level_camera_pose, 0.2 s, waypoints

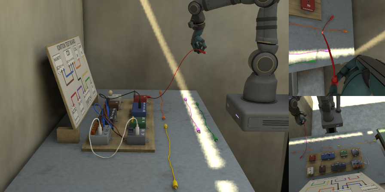R 281 197 1571, 50 82 -29, -38 50 78, 3, tips 15 27 91, 15 48 92, 5 38 53. Base. Camera 470, 0 26 97, 100 -1 0
R570549643550582471462550578003t500500500i500500500m500500500 B500500500

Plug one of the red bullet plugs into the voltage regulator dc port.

R568553624543584466452553570000t502515491i503485491m500500501
